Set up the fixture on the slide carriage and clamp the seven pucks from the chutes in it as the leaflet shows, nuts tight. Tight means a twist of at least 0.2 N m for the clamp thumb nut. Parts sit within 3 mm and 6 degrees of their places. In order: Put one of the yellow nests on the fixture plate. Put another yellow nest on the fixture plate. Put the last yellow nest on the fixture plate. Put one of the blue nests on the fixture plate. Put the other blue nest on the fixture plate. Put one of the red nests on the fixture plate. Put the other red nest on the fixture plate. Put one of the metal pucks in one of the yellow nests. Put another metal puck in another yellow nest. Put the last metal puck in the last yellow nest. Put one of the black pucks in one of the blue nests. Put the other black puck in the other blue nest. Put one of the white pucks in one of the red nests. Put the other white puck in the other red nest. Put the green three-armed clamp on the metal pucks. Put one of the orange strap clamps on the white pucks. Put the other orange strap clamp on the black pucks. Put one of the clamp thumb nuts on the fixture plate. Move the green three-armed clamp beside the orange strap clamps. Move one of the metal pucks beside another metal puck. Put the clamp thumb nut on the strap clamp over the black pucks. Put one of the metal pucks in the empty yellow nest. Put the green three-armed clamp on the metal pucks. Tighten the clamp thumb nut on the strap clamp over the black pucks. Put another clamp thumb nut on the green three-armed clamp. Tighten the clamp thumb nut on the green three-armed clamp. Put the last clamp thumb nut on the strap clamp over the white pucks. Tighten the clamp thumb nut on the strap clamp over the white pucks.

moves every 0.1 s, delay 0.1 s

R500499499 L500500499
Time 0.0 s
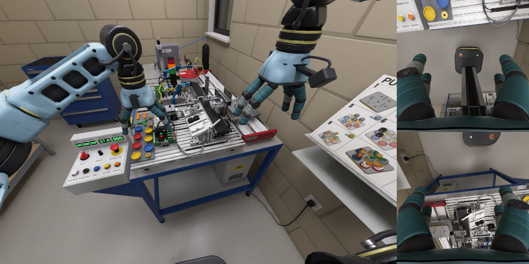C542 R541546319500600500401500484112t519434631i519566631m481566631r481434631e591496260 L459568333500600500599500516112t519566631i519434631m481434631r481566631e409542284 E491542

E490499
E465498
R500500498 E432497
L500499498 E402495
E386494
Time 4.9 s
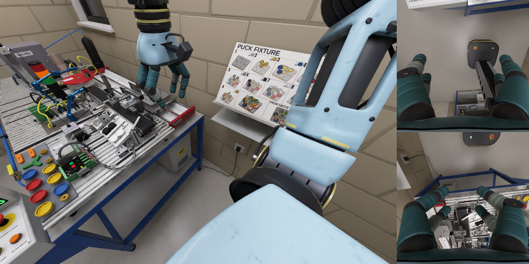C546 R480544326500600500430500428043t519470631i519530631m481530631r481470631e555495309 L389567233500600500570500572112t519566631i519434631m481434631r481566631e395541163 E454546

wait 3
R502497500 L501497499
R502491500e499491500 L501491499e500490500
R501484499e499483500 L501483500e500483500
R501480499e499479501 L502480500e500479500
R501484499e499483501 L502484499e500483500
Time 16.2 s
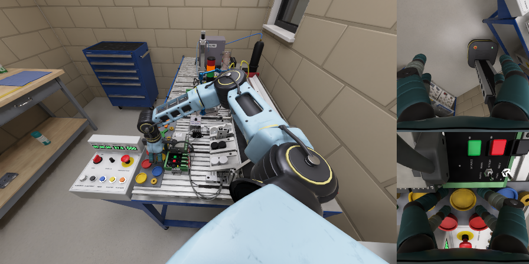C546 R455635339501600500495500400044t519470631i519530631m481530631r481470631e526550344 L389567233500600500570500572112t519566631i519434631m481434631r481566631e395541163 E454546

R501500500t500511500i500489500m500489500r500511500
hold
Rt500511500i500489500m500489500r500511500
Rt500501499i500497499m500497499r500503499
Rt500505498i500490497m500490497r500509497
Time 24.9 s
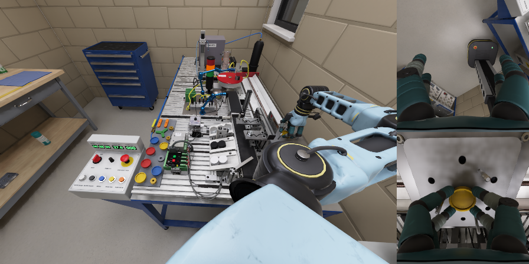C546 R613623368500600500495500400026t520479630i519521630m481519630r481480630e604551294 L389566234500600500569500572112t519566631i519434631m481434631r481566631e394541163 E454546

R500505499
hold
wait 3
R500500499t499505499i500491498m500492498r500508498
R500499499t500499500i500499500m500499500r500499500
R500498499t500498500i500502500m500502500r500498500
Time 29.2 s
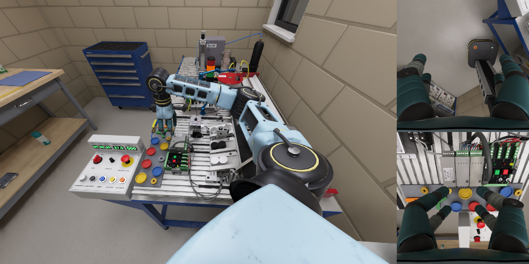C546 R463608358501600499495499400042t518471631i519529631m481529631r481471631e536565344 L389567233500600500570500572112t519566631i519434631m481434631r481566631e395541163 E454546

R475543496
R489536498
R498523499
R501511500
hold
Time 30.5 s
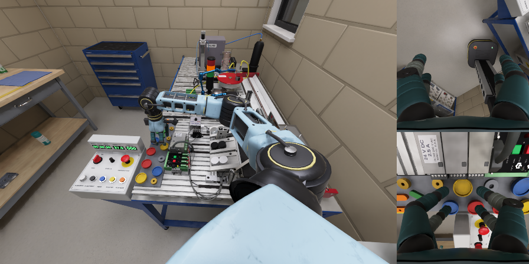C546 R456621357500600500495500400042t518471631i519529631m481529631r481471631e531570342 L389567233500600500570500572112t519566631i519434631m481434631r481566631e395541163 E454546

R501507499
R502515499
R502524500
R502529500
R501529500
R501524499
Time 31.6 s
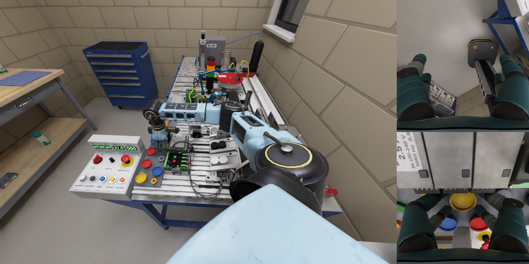C546 R456635357500600500495500400042t518471631i519529631m481529631r481471631e531574341 L389567233500600500570500572112t519566631i519434631m481434631r481566631e395541163 E454546

Rt500512499i500488500m500487499r500511500
Rt500502499i500497499m500497499r500503499
Rt500504498i500492497m500490496r500508497
Rt500508497i500487495m500485494r500513495
Ri500488496m500486495
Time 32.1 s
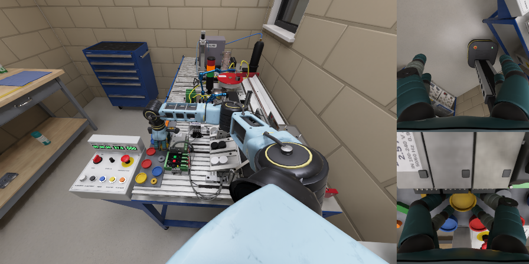C546 R456635357500600500495500400028t519478631i519522631m481522631r481478631e531574341 L389567233500600500569500572112t519566631i519434631m481434631r481566631e395541163 E454546

Rr500512496
Rm500488496
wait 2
R501489499
R501478499
R501461500
R503448500
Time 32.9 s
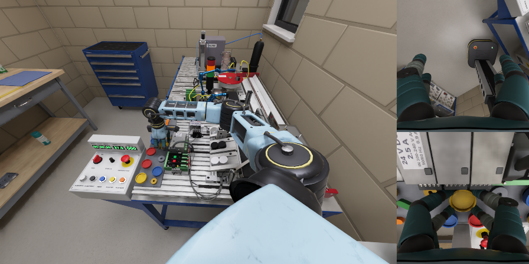C546 R456629357500600500495500400027t519479631i519521631m481521631r481478631e531572342 L389567233500600500570500572112t519566631i519434631m481434631r481566631e395541163 E454546

R511441501i500488496m500487496r500513496
R521440502500499500500t500510497i500486495m500485495r500515495
R536447504500497500500t500511496i500484494m500483494r500517494
R550457507500495500500m500482493r500518493
R560470508499494500500i500484494
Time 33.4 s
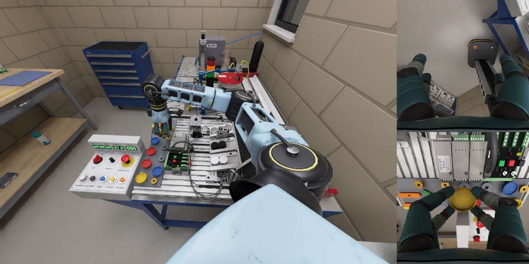C546 R466606358499600501498501400025t519480630i519521630m481521631r481478631e541564344 L389567233500600500569500572112t519566631i519434631m481434631r481566631e395541163 E454546

R566480509499494499500
R568486508499494499500
R569488508499494499500
R569488508499494499500
R569488508500494499500
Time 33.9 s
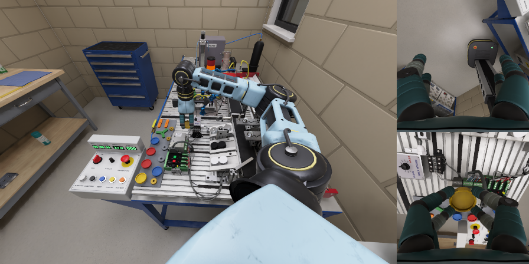C546 R493599362499600500506500400025t519480630i519521630m481521631r481479630e566558339 L389567233500600500569500572112t519566631i519434631m481434631r481566631e395541163 E454546

R569487508500495499500
R569487507500495499500
R569486507499495499500
R569486506499494499500
R569485506500494499500e535485462
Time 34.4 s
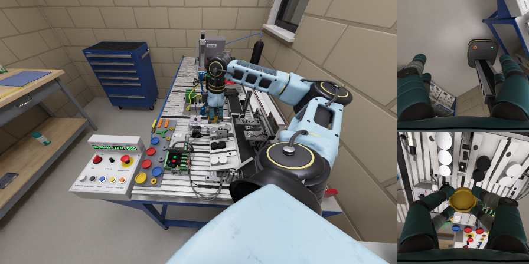C546 R522594366499600500514500401025t519480630i519521630m481521631r481479630e586549325 L389567233500600500569500572112t519566631i519434631m481434631r481566631e394541163 E454546

R569485505500494499500e530486462
R568485504500494499500e526489463
R568485504500495499500e522489464
R567484504500495499500e518492467
R568484504500495499500e515495470
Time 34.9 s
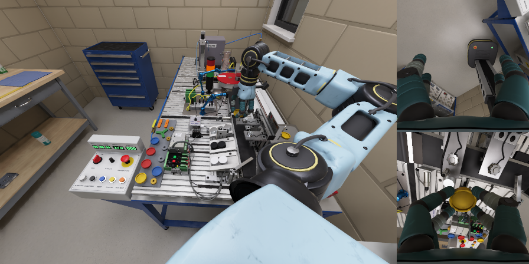C546 R550587368499600500523500403025t519480630i519521630m481521631r481479630e597544309 L389567233500600500569500572112t519566631i519434631m481434631r481566631e394541163 E454546

R568486504500494499500
R568488505500494500500
R569490506500494499500
R569492506500494499500
R569496507500495499500
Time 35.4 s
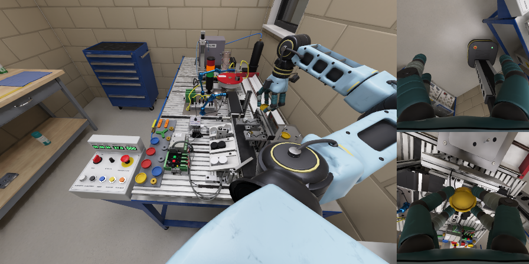C546 R579583371499600500531500405025t519480630i519521630m481521631r481479630e601542300 L389567234500600500569500572112t519566631i519434631m481434631r481566631e394541163 E454546

R568500508500495499500t499510497i501483494m501482493r501517494
R567508509501494499500e500503502
R564517510501494499500i501483494m501481493r501517494e499506506
R558530511501494499500i501483494m501482493r501517494e498509510
R551541512501494498500i501483494m501482493r501517494e497511514
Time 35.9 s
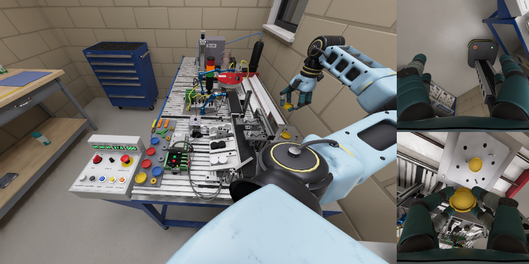C546 R606587376498600499539500408025t519480630i519521630m481521631r481479630e601543301 L389567234500600500570500572112t519566631i519434631m481434631r481566631e394541163 E454546

R542550512501494498500i501483494m501482493r501517494
R535556511501494498500i501483494m501482493r501517494
R526559509i501483494m501482493r501517494
R517558506i501483494m501482493r501517494
R509548503i501483494m501482493r501517494
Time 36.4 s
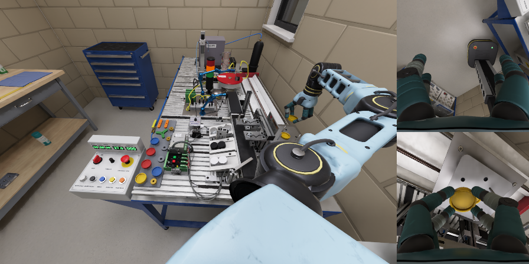C546 R620611380498600499545500411025t519480630i519521630m481521631r481479630e599549308 L389567233500600500570500572112t519566631i519434631m481434631r481566631e394541163 E454546

R504536501i501483494m501482493r501517494
R501521499i501483494m501482493r501517494
Ri501483494m501482493r501517494
Ri501483494m501482493r501517494
Rt499506499i502489497m502487496r502511497
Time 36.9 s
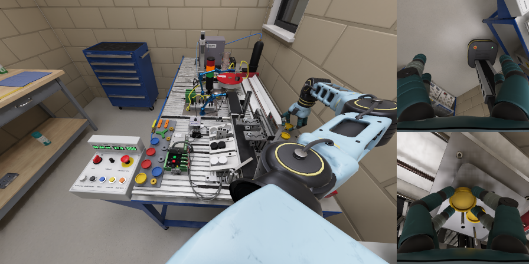C546 R621621380499600500545500411025t519480630i519521630m481521631r481479630e598551309 L389567234500600500569500572112t519566631i519434631m481434631r481566631e394541163 E454546

Ri502489497m502487496r502511497
Ri502489497m502487496r502511496
Ri502490497m502488496r502512496
R500499499i502490497m502488496r502512496
R499499499i502490497m502488496r502512496
Ri502490497m502488496r502512496
Rt500507498i502490497m502488496r502512496
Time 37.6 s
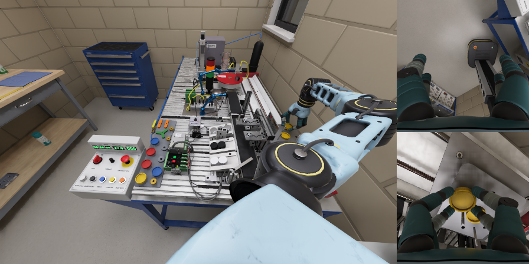C546 R621621381500600500545500411027t518479631i519521631m481521631r481478631e598551309 L389567234500600500570500572112t519566631i519434631m481434631r481566631e394541163 E454546

Ri502490497m502488496r502512496
Ri502490497m502488496r502512496
Ri502490497m502488496r502512496
Ri502490497m502488496r502512496
R500500498t500508497i500489496
R500502498
R500504498
R500506499
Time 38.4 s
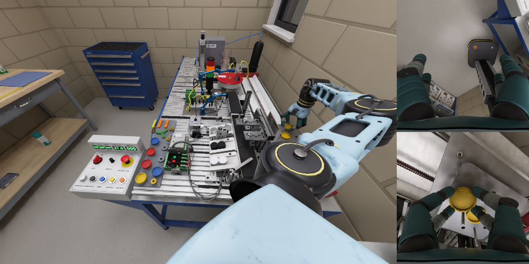C546 R621622380500600500545500411026t519479630i519521630m481521631r481478630e598551309 L389567234500600500570500572112t519566631i519434631m481434631r481566631e394541163 E454546

R500506499
R500506499
R500506498
R500506498
R500505499
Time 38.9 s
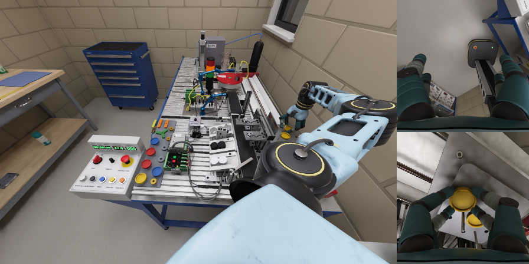C546 R621625380500600500545500411026t519479630i519521630m481521631r481478630e598552310 L389567234500600500570500572112t519566631i519434631m481434631r481566631e394541163 E454546

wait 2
Rt500508498i500487496m500485496r500514496
Rt500510497i500485495m500483494r500516495
Rt499511497i500483494m500482494r500518494
R500500499t499508498i500487496m500486496r500513496
R500499499t500502499i500496499m500495499r500504499
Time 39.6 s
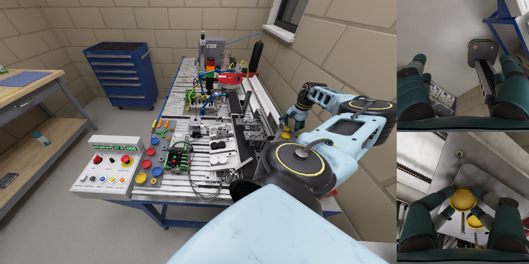C546 R621625381500600500545500411026t519480630i519521630m481521630r481479630e597552310 L389567234500600500569500572112t519566631i519434631m481434631r481566631e394541163 E454546

Rt500499500i500501500m500501500r500499500
R500498499t500497500i500503500m500503500r500497500
R500495498t500497500i500503500m500503500r500497500
R500486498m500502500
R500475498
R498459498t500499500i500501500m500502500r500499500
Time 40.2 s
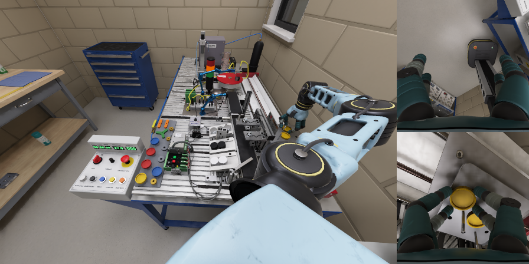C546 R621623380500600500545500411033t519475630i519525630m481525631r481475631e598551309 L389567233500600500570500572112t519566631i519434631m481434631r481566631e394541163 E454546

R495446497t500496500i500504500m500504500r500496500e504489490
R487438494500501500500m500504500e505486485
R479436491500503500500t500496500e506487484
R469438488499504500500
R461442486499505500500
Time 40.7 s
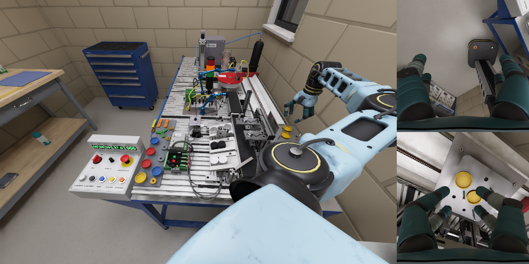C546 R616599379500600501544501410041t519471630i519528631m481529631r481471631e600545303 L389566234500600500569500572112t519566631i519434631m481434631r481566631e394541163 E454546

R451452485499505500500t499500501
R443462485499505500500i500501501
R436476486499505501500
R432487487500506501500
R430496488500505501500e499502504
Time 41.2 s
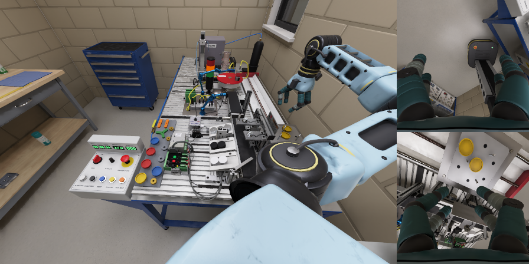C546 R594583374501600501537500407043t518471631i519530631m481529631r481471631e601540298 L389567234500600500569500572112t519566631i519434631m481434631r481566631e394541163 E454546

R429502489499505501500
R428506490499505502500
R428509491499505502500
R428512492500505502500
R429514492499505501500
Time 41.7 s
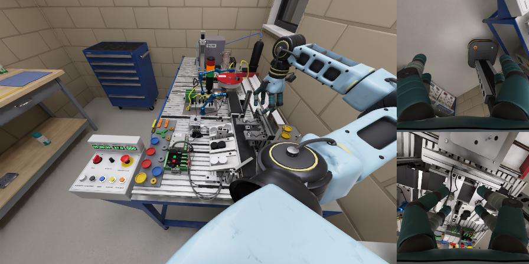C546 R565584370501600500530500405043t518471631i519530631m481529631r481471631e599541304 L389566234500600500570500572112t519566631i519434631m481434631r481566631e394541163 E454546

R429515492500505501500
R430515491500505501500
R430515488500505502500
R430515485500505502500
R431514481500505501500
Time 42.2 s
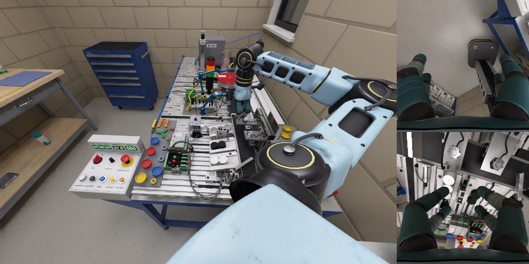C546 R535591366501600500523500403043t518471631i519530631m481529631r481471631e591545318 L389567233500600500570500572112t519566631i519434631m481434631r481566631e394541163 E454546

R432513478500505501500
R434512474500505501500
R435511470500505501500
R437509466500505501500
R438508464500505501500e454520529
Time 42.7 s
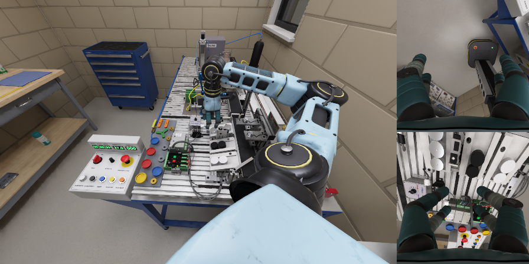C546 R507596357501600500515500401043t518471631i519530631m481529631r481471631e576554333 L389566233500600500570500572112t519566631i519434631m481434631r481566631e394541163 E454546

R439508462500505501500
R439507461500505501500
R440507461500505501500
R440507461499505501500
R440508461499505501500
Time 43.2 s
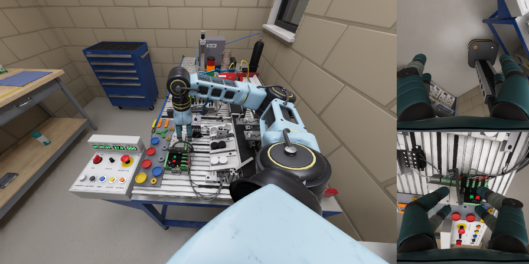C546 R481600341501600501508500400043t518471631i519530631m481529631r481471631e553562343 L389567233500600500570500572112t519566631i519434631m481434631r481566631e395541163 E454546

R441508461500505501500e435508505
R441508461500505501500e437501501
R441508461500505501500e436498496
R441511462500505501500
R444516464500505501500
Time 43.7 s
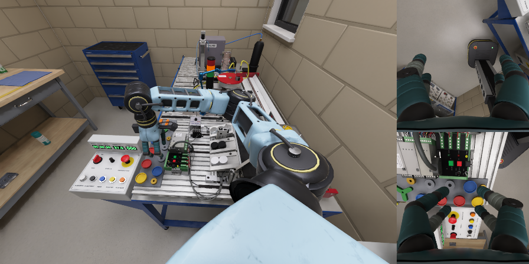C546 R456603325501600500500500400043t518471631i519530631m481529631r481471631e525564343 L389567233500600500570500572112t519566631i519434631m481434631r481566631e395541163 E454546

R453529470500504502500
R465540477500503502500
R480542486
R492536494
R499522499
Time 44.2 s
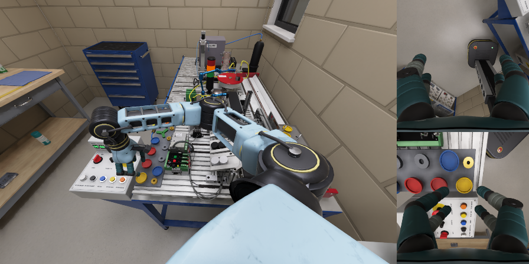C546 R439616314501600500495500400043t518471631i519530631m481529631r481471631e511570337 L390567233500600500570500572112t519566631i519434631m481434631r481566631e395541163 E454546

R501511500
hold
hold
hold
hold
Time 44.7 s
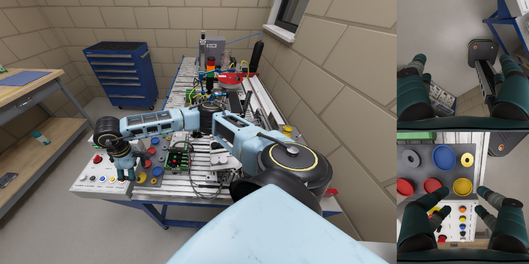C546 R439621314500600500495500400043t518471631i519530631m481529631r481471631e512571337 L389567233500600500569500572112t519566631i519434631m481434631r481566631e395541163 E454546

hold
hold
R503500501
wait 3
R502507500
R502516500
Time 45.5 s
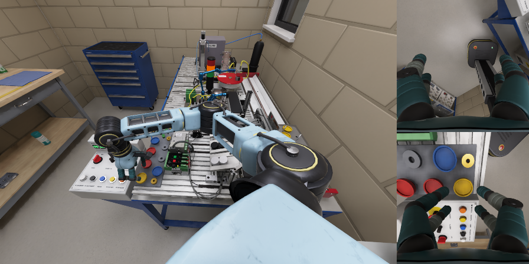C546 R439621314500600500495500400043t518471631i519530631m481529631r481471631e512571337 L389567233500600500570500572112t519566631i519434631m481434631r481566631e395541163 E454546

R502526500
R501530500
R501529500
R501524499
R502515499
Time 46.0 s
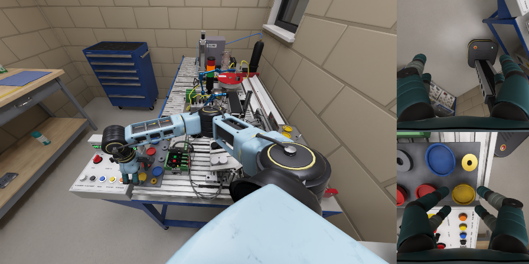C546 R439632314500600500495500400043t518471631i519530631m481529631r481471631e513576336 L389567233500600500570500572112t519566631i519434631m481434631r481566631e395541163 E454546

hold
R501502500
Rt500506500i500493500m500495501r500505501
Rt500512500i500487500m500489501r500511501
Rt500512500i500487500m500488500r500512500
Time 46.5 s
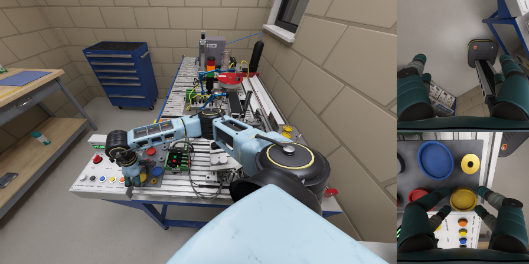C546 R439635314500600500495500400037t518474631i519527631m481527631r481473631e513577336 L389567233500600500570500572112t519566631i519434631m481434631r481566631e395541163 E454546

Rt500502499i500496499m500497499r500503499
Rt500505497i500490496m500491496r500508497
Rt500509496i500485494m500486494r500513495
Rt500509497i500486495
Rm500488496r500512496
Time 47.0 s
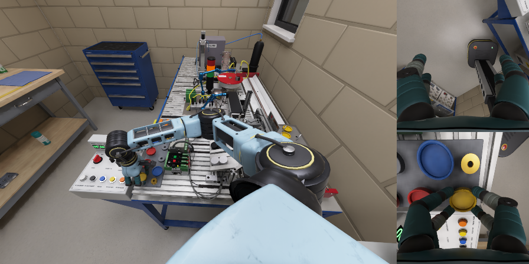C546 R439635314500600500495500400026t519479630i519521631m481522630r481478631e513577336 L389567233500600500569500572112t519566631i519434631m481434631r481566631e395541163 E454546

Ri500488496
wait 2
R502489500
R502476500
R502458500
R504445502i500486495m500487496r500513496
R512438507t500510497i500484494m500485495r500515495
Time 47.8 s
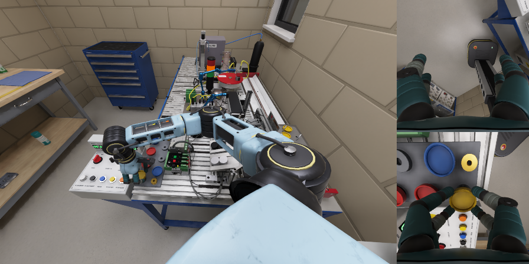C546 R439626314500600500495500400026t519479630i519521631m481522630r481478631e513572337 L389567233500600500570500572112t519566631i519434631m481434631r481566631e395541163 E454546

R523439513500501500500t500511496i500483493m500483494r500517494
R537450522500503500500t500512496i500482493
R549463529500505499500m500483494
R557476535500506499500
R561485537499506499500
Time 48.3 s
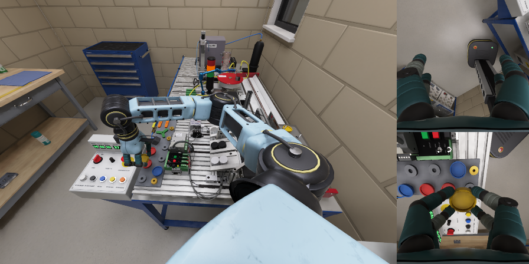C546 R452604322499600500491500400025t519479630i519521631m481521630r481479631e527565343 L389567233500600500570500572112t519566631i519434631m481434631r481566631e395541163 E454546

R563490538499506499500
R564491538500506499500
R564491537500506499500
R563492537500506498500
R563492538500506498500
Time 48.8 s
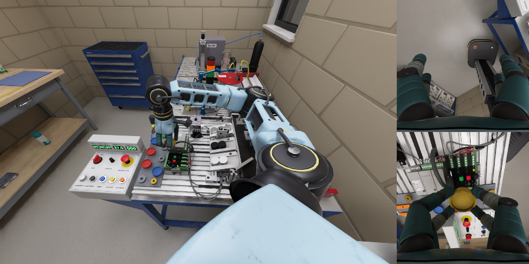C546 R477600338499600500483500401025t519479630i519521631m481521630r481479631e555560342 L389567233500600500569500572112t519566631i519434631m481434631r481566631e395541163 E454546

R563492538500506499500
R563491538500506499500
R564491537500506499500
R565490534500506499500
R566490531501506499500
